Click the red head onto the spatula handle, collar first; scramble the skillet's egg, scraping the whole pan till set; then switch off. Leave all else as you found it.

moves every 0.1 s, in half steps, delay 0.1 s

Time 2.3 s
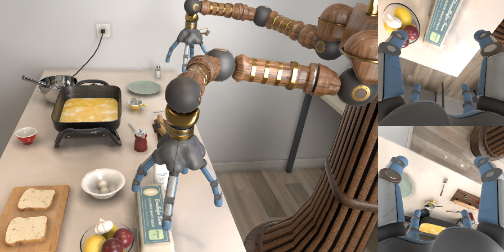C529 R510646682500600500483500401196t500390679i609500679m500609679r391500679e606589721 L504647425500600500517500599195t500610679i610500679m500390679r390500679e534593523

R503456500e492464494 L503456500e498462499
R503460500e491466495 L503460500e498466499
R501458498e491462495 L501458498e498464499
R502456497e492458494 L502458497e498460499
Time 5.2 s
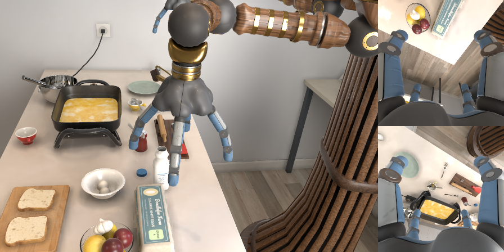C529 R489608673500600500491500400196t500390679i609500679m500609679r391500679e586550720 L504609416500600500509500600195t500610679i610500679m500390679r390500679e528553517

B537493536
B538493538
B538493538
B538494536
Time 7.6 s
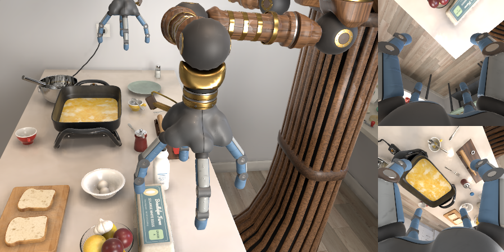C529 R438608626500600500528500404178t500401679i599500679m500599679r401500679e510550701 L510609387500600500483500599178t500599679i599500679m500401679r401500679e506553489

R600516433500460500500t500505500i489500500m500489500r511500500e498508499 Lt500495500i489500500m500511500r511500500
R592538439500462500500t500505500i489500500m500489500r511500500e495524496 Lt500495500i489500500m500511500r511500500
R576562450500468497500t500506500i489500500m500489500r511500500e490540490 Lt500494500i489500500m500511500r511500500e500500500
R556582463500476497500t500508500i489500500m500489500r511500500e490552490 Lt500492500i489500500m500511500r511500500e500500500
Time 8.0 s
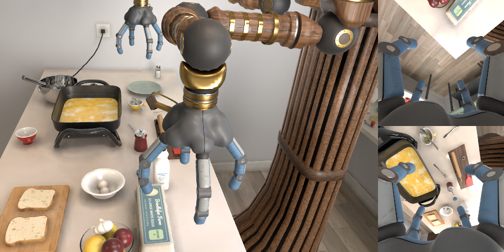C529 R458614612499600501554501416157t500409679i585500679m500585679r415500679e510553702 L511609386500600500483500599156t500591679i585500679m500415679r415500679e506553489

R543594470498482499500t500508500i489500500m500489500r511500500e493560490 Lt500491500i489500500m500511500r511500500
R538598474498484499500t500509500i489500500m500489500r511500500e495556491 Lt500491500i489500500m500512500r512500500
R538598476498484499500t500509500i489500500m500489500r511500500 Lt500491500i488500500m500512500r512500500
R538596476500486500500t500509500i488500500m500488500r512500500 Lt500491500i488500500m500512500r512500500
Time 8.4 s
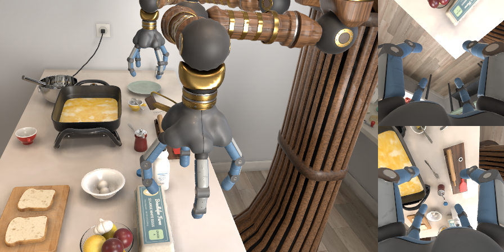C529 R467636605500600501565500424132t500420679i572500679m500572679r428500679e509564701 L510609386500600500483500599131t500580679i572500679m500429679r429500679e506552489

R538594476499486502500t500509500i488500500m500488500r512500500 Lt500491500i488500500m500512500r512500500
R537596478499486502500t500509500i488500500m500488500r512500500e498552483 Lt500490500i488500500m500512500r512500500
R537598478500486500500t500511500i487500500m500487500r513500500 Lt500489500i488500500m500512500r512500500
R535598477500486500500t500512500i488500500m500488500r512500500 Lt500488500i487500500m500513500r513500500
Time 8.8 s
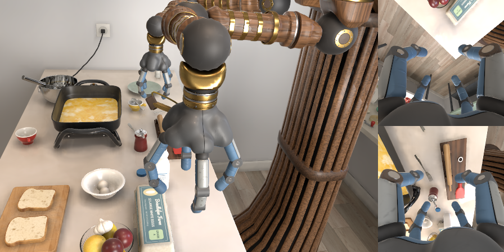C529 R475658600500600501573501432106t500432679i557500679m500557679r443500679e509577698 L511609386500600500483500599104t500567679i557500679m500444679r444500679e506552489

R535596477499486502500t500512500i494500500m500494500r506500500 Lt500488500i487500500m500513500r513500500
R534588478499486502500t500513500i496500500m500496500r504500500 Lt500487500i494500500m500506500r506500500
R532578482499488502500t500504499i494500498m500494498r506500498e499540479 Lt500487500i495500500m500505500r505500500
R523554487500492500500t500514495i477500492m500477492r523500492 Lt500498499i497500499m500503499r503500499
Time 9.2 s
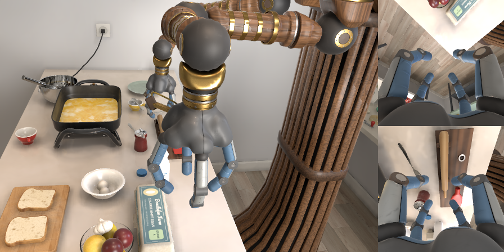C529 R482679595500600500580500440080t500448679i548500679m500548679r452500679e509589694 L510609386500600500483500599075t500551679i544500679m500456679r456500679e506552489

R513530493500494500500t500505500i499500500m500499500r501500500 Lt500492497i484500495m500516495r516500495
R507514498t500508499i493500498m500493498r507500498 Lt500497500i499500500m500501500r501500500
R504504501t500498502i511500503m500511503r489500503 Lt500497501
Ri508500502m500508502r492500502 Lt500498501m500493502r493500502
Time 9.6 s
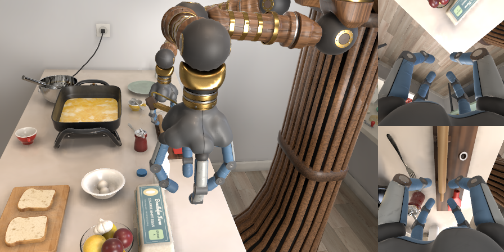C529 R484685593500600500583500444062t500456677i538500676m500538676r462500676e509593692 L511609386500600500483500599061t500544678i537500678m500463678r463500678e506552489

hold
hold
hold
L504498501
R504496501 L506496502
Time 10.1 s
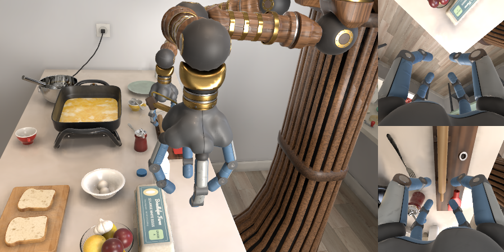C529 R484685593500600500582500443073t500454679i546500679m500546679r454500679e509593692 L511609386500600500483500599064t500542679i541500679m500458679r458500679e506552489

hold
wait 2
R502500501
L503500500
L507498498498500499500
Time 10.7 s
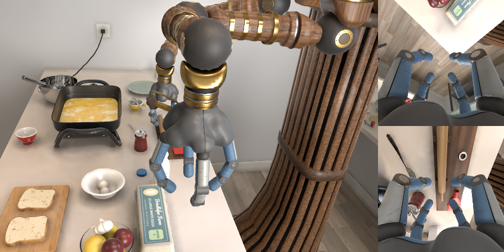C529 R484685593500600500582500443073t500454679i546500679m500546679r454500679e509593692 L511609386500600500483500599064t500542679i541500679m500458679r458500679e506552489

L509496495
L510496493498498499500e501514496
L515494491497498498500e500518493
L516494489495498496500e500518493
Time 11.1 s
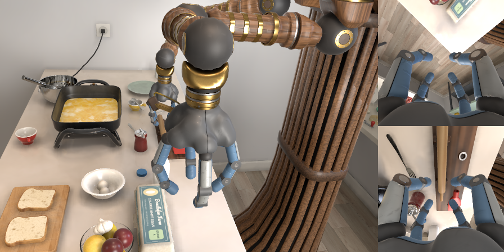C529 R484685593500600500582500443073t500454679i546500679m500546679r454500679e509593692 L513609385502600499483502598064t500542679i541500679m500458679r458500679e506553489

L517492488495498496500e502514491
L519494485495498496500e502520491
L521490483494498495500e502516491
L523488483494498495500e502518494
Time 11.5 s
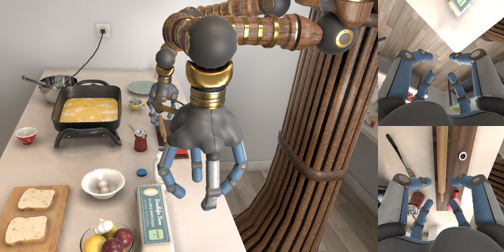C529 R484685593500600500582500443073t500454679i546500679m500546679r454500679e510593692 L516607381505600495481506598064t500542679i541500679m500458679r458500679e507557487

L526488482492498494500e503528490
L527488481492496494500e504528485
L527488478492496494500e504524488
L530486478490498493500e505532486
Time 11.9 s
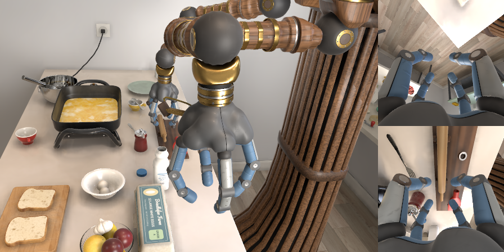C529 R484685593500600500582500443073t500454679i546500679m500546679r454500679e509593692 L521605377509599490479512597064t500542679i541500679m500458679r458500679e507561485

L530482478490498490500e507534485
L531484479490496490500e507532485
R502498501 L531482479489498491500e507534488
L531480479489498489500e508538486
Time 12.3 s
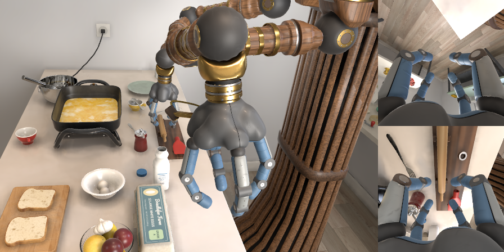C529 R484685593500600500582500443073t500454679i546500679m500546679r454500679e510593692 L528601371516597482478521595064t500542679i541500679m500458679r458500679e509567481

L531480479487498487500e509538485
L531480479487498487500e511542486
L530478480487498487500e513544483
L529480482487498487500e515544481
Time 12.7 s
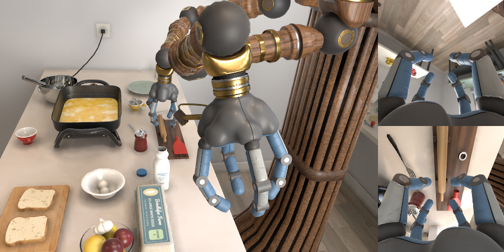C529 R484685593500600500582500443073t500454679i546500679m500546679r454500679e509593692 L535597366526593474480532593064t500542679i541500679m500458679r458500679e511575478

L528480484488498486500e515542484
L527478485488498486500e518546483
L524478485487500485500e521550483
L523480487487500485500e521550486
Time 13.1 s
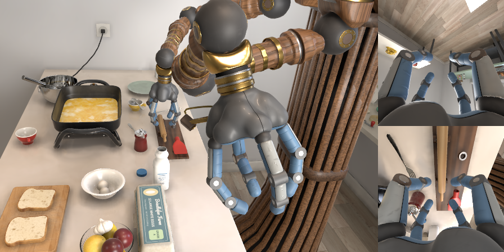C529 R484685593500600500582500443073t500454679i546500679m500546679r454500679e510593692 L540592361536587466482542589064t500542679i541500679m500458679r458500679e514585474

L520482490488502483500e523550483
L516482492486502482500e525554487
L513484493486502482500e527552488
L511488496487502480500e529552489
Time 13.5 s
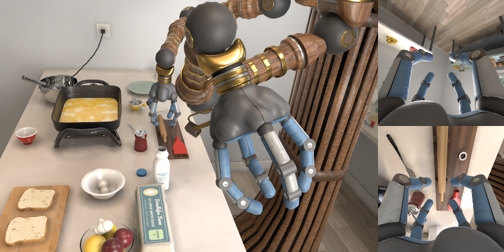C529 R484685593500600500582500443073t500454679i546500679m500546679r454500679e510593692 L544588358546577457490553584064t500542679i541500679m500458679r458500679e519596470

L507492498487504480500e531554489
L502494501489504481500e533556490
L500496503490504480500e536554490
L496498505487506480500e537554491
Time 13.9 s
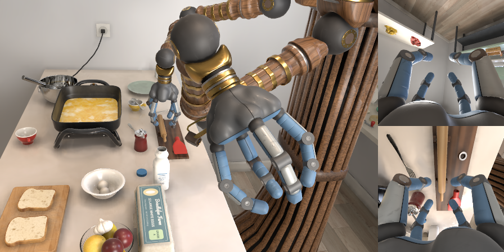C529 R484685593500600500582500443073t500454679i546500679m500546679r454500679e509593692 L545586358556566449501561579064t500542679i541500679m500458679r458500679e526608467

L491494505485506483500e539552492
L482484507481506488500e537542488
L478472506479506494500e534532486
L474464508476508502500e528524484
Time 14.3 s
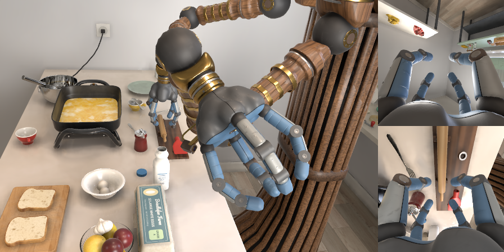C529 R484685593500600500582500443073t500454679i546500679m500546679r454500679e509593692 L541583358560552439511570571064t500542679i541500679m500458679r458500679e535619465

L470460510474508505500e526520482
L466460512474508505500e526518482
L462464516475510506500e528516484
L457470520477512507500e529518485
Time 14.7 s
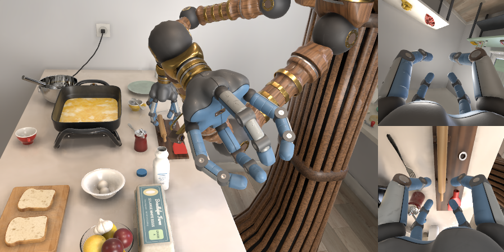C529 R484685593500600500582500443073t500454679i546500679m500546679r454500679e509593692 L533574360554541426513583555064t500542679i541500679m500458679r458500679e541624461

L455476523477514507500e529520485
L453484525478516506500e530522488
L451488528481518505500e531518486
L450488529486522505500e531514483
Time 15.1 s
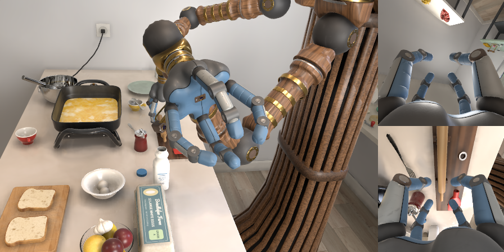C529 R484685593500600500582500443073t500454679i546500679m500546679r454500679e509593692 L522570364544529415514591538064t500542679i541500679m500458679r458500679e548629457

L450490529490526500500e531510479
L448492531494530498500e532508474
L449496534495532496500e532506474
L448502538498534493500e534506476
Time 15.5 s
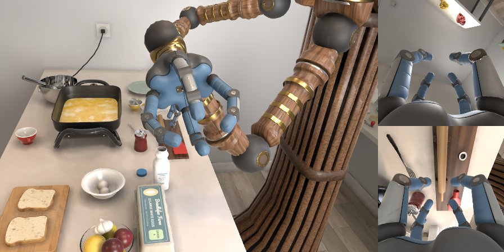C529 R484685593500600500582500443073t500454679i546500679m500546679r454500679e509593692 L509568371525523406520594528064t500542679i541500679m500458679r458500679e555631453

L444510543500536490500e535506474
L441522548502538484500e535504474
L433534547505544471500e538502474
L431542543509550459500e535500474
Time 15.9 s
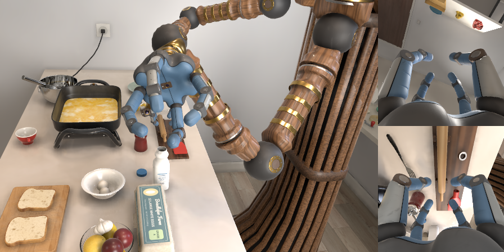C529 R484685593500600500582500443073t500454679i546500679m500546679r454500679e509593692 L494572381501522402537590520064t500542679i541500679m500458679r458500679e564633447

L434548540509552452500e529498475
L438550541509552449500e527494475
L443552545507554448500e525492477
L449556549505556448500e527494478
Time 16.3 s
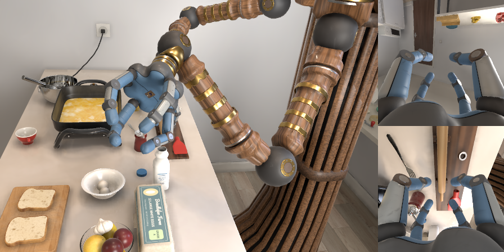C529 R484685593500600500582500443073t500454679i546500679m500546679r454500679e509593692 L479584390474532409573569503064t500542679i541500679m500458679r458500679e571633442

L456562554502556448500e527494478
L464564560502558448500e527494478
L470566565502558451500e527492478
L479570570501558453500e529492479
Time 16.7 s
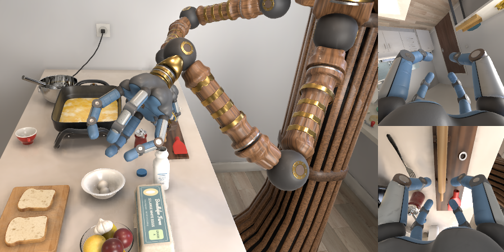C529 R484685593500600500582500443073t500454679i546500679m500546679r454500679e509593692 L468599403454547425588536469064t500542679i542500679m500458679r458500679e578632437

L488572574501560453500e527494481
L496572578501560456500e529494482
L503570581502560461500e529492482
L509566580506558466500e527490481
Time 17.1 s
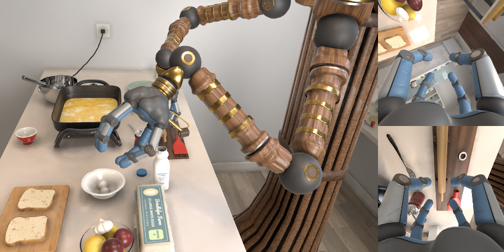C529 R484685593500600500582500443073t500454679i546500679m500546679r454500679e509593692 L465617421445564447573507432064t500542679i542500679m500458679r458500679e585631433

L511562581509554472500e525488481
L509552583515546481500e521484479
L508540582523536490500e520480477
L505530579531528496500e517476475
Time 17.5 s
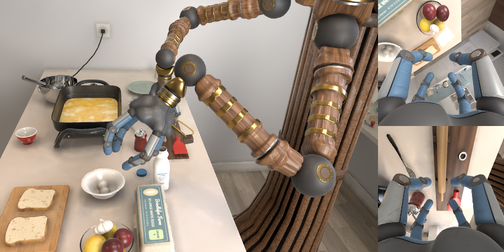C529 R484685593500600500582500443073t500454679i546500679m500546679r454500679e509593692 L467631440443578474545502411064t500542679i542500679m500458679r458500679e592630429

L503522578537520498500e515474477
L506516575540514498500e514472475
L510510573542510497500e514472475
L515506569542506497500e515474477
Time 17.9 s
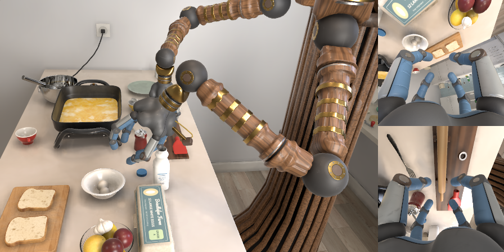C529 R484685593500600500582500443073t500454679i546500679m500546679r454500679e509593692 L468638458443582503533526409064t500542679i542500679m500458679r458500679e596625424

L519502567542504494500e517472478
L521498564543502493500e516472479
L522496560543498490500e516474479
L524492554543496490500e516474479
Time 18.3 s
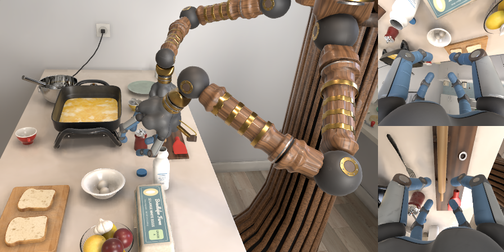C529 R484685593500600500582500443073t500454679i546500679m500546679r454500679e509593692 L473639474447580529534552422064t500542679i542500679m500458679r458500679e601619419

L525488549541496489500e516476482
L524484544541494489500e515476484
L522482540540492488500e515476484
L522480534538492486500e514476485
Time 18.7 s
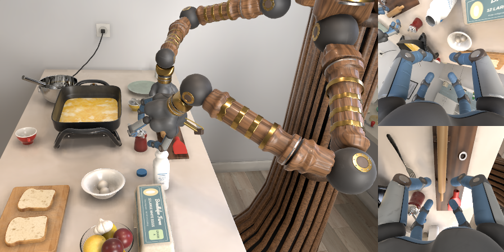C529 R484685593500600500582500443073t500454679i546500679m500546679r454500679e509593692 L478637486452572550544569443064t500542679i542500679m500458679r458500679e606614415

L520478530539490485500e513476487
L518476526538490484500e513478487
L516476522537488485500e513480490
L512476517534488486500e513480490
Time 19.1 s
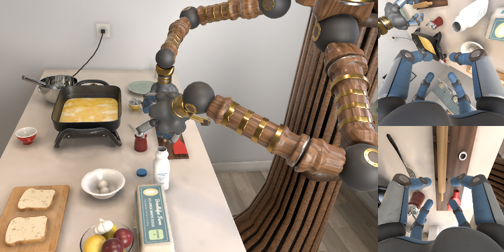C529 R484685593500600500582500443073t500454679i546500679m500546679r454500679e509593692 L483633493456561566557576468064t500542679i542500679m500458679r458500679e610609412

L513476513532488484500e512482491
L513478510532486482500e512484491
L511480509531486483500e513486493
L511484511531488483500e512490494
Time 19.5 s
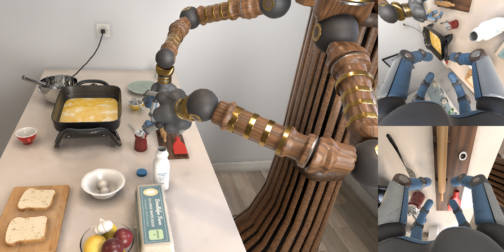C529 R484685593500600500582500443073t500454679i546500679m500546679r454500679e509593692 L485628496455550575569572493064t500542679i542500679m500458679r458500679e614605410

L513486510529488482500e511490496
L516490512527488481500e511496499
L519494517527490481500e512502501
L523500523527494481500e509504502
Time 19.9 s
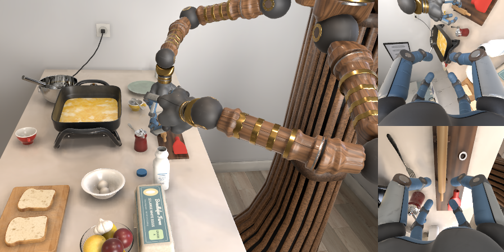C529 R484685593500600500582500443073t500454679i546500679m500546679r454500679e509593692 L488625498455539580579560515064t500542679i542500679m500458679r458500679e618602408

L525502527526494479500e508506503
L528506532525496477500e508510506
L532506534524498478500e507514508
L532506534524500478500e505514506
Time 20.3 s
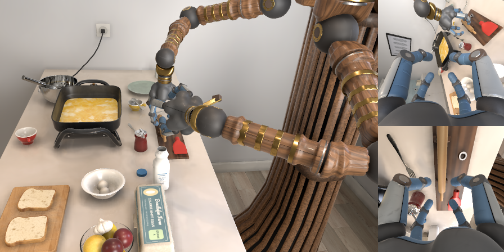C529 R484685593500600500582500443073t500454679i546500679m500546679r454500679e509593692 L493626504457530585586541529064t500542679i542500679m500458679r458500679e622603409

L532506534521500479500e505516506
L532506534520500480500e507514508
L530504533519500482500e504514508
L528502529517502485500e502512507
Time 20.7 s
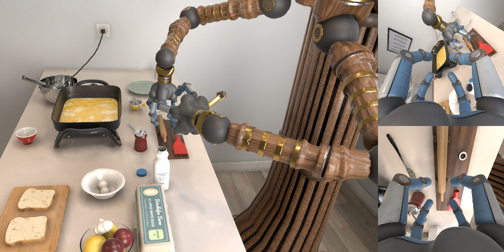C529 R484685593500600500582500443073t500454679i546500679m500546679r454500679e509593692 L500627511461522589591521535064t500542679i542500679m500458679r458500679e625606410

L523502525515502487500
L519500522513502487500
L518500519511502489500
L515500517509500492500
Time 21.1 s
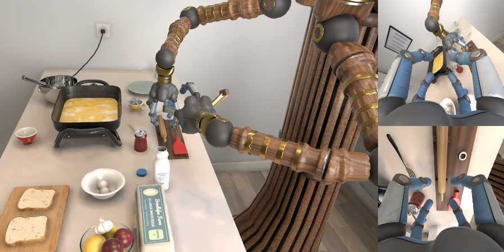C529 R484685593500600500582500443073t500454679i546500679m500546679r454500679e509593692 L505628516464516592593507536064t500542679i542500679m500458679r458500679e627608412

L512498514505500494500e496500499
L510498510504500495500e492496497
L508498506502500497500
hold
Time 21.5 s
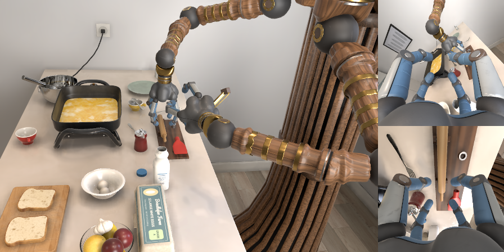C529 R484685593500600500582500443073t500454679i546500679m500546679r454500679e509593692 L507628519464514592593501536064t500542679i542500679m500458679r458500679e628609412

hold
R503510502t500501500i499500500m500499500r501500500 L502500501
R504522501t500505500i496500500m500496500r504500500
R506536502
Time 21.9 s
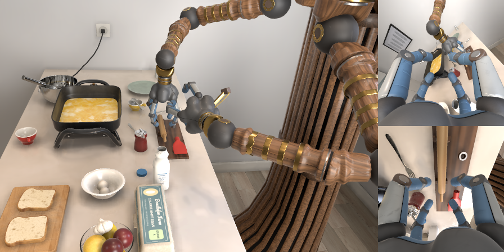C529 R485687593500600500582500443072t500454679i546500679m500546679r454500679e510593692 L507628519464514592593501536064t500542679i542500679m500458679r458500679e628609412

R506544502t500505500i496500500m500496500r504500500
R503546502t500504500i496500500m500496500r504500500
R503540502t500504500i496500500m500496500r504500500
R503530502t500504500i496500500m500496500r504500500
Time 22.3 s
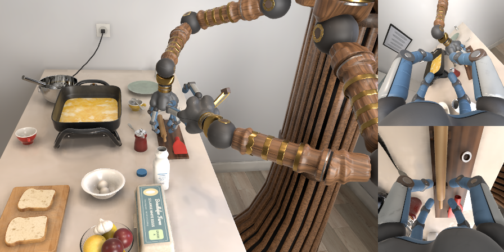C529 R485696593500600500582500443060t500461679i541500679m500541679r459500679e511598691 L507628519464514592593501536064t500542679i542500679m500458679r458500679e628609412

R504522501t500504500i496500500m500496500r504500500
R502510501t500504500i496500500m500496500r504500500
Rt500504500i496500500m500496500r504500500
Rt500504500i496500500m500496500r504500500
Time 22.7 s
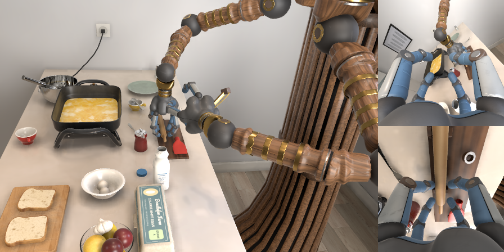C529 R485700593500600500582500443050t500466679i536500679m500536679r464500679e512601690 L507628519464514592593501536064t500542679i542500679m500458679r458500679e628609412

Rt500504500i496500500m500495500r504500500
Rt500499500i495500500m500495500r505500500
Rt500499500i495500500m500495500r505500500
Ri495500500m500499500r501500500
